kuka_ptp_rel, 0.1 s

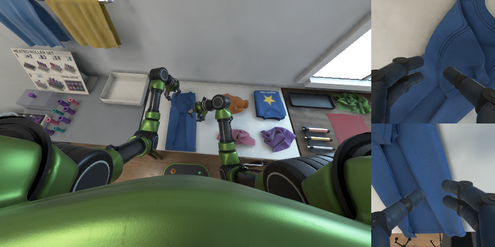R joints -11 0 115 46 -90 125, 454 -42 887, 0 19 -98, -21 -96 -19, 23, tips 0 -20 146, 12 19 146, -12 19 147. L joints -7 20 92 28 -89 129, 608 118 888, 0 7 -100, 46 -88 -6, 24, tips 0 21 146, 12 -20 146, -12 -19 147. Torso joints 617. Base. Head 3 66. Camera 93 3 1600, 41 2 -91, 5 -100 0

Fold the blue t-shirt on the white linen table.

R: PTP_REL {A1 0.23, A2 2.52, A3 -2.65, A4 -1.38, A5 -0.10, A6 0.54}
R: GRIP(22.6)
L: PTP_REL {A1 0.94, A2 0.19, A3 -0.40, A4 1.26, A5 -0.64, A6 -1.23}
L: GRIP(23.2)
